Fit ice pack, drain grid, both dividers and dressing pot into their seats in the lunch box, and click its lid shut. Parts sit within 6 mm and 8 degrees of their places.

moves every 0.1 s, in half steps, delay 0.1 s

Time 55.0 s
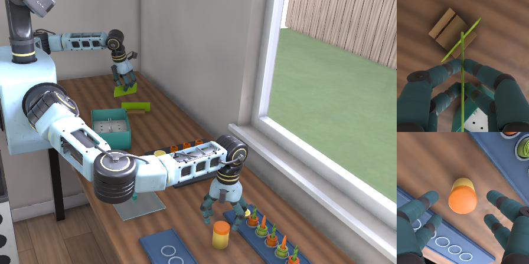C528 R530691485499600500596501473060t519462631i519538631m481538631r481462631e464635447 L434677681516597520580499440000t518506630i519493631m481494631r481506631e349632666

L480500438504454503500
L480500438504454503500
L483500439505452502500
L483500439504452500500
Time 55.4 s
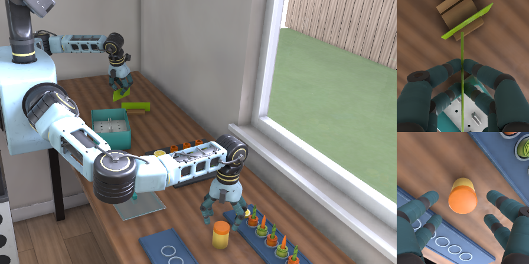C528 R530691485499600500596501473060t519462631i519538631m481538631r481462631e464635447 L431677671508596526593502464000t518506630i519493631m481494631r481506631e351633666

L481502440506452499500
L481502440506454499500
L480504438509454500500
L480504438509454500500e540508500
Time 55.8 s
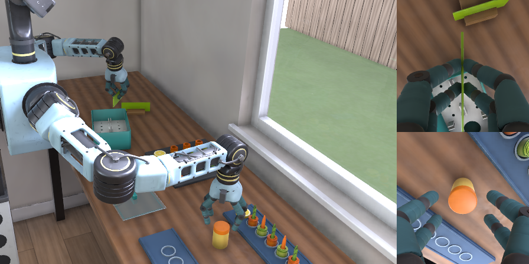C528 R530691485499600500596501473060t519462631i519538631m481538631r481462631e464635447 L429678661501595531600502491000t518506630i519493631m481494631r481506631e355635666

L480508436508456498500e541504497
L479512430508462498500e540494500
L479518435506472499500e536492500
L482524446e530486501
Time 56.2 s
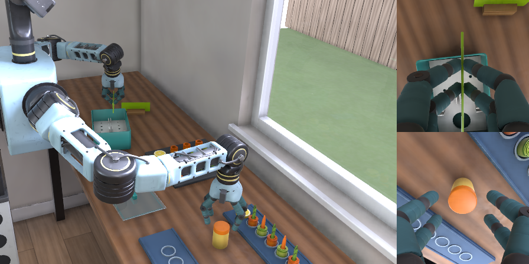C528 R530691485499600500596501473060t519462631i519538631m481538631r481462631e464634447 L426679650493593535599501516000t518506630i519493630m481494631r481506631e362636666

L488522466502492499500
L491514482
hold
hold
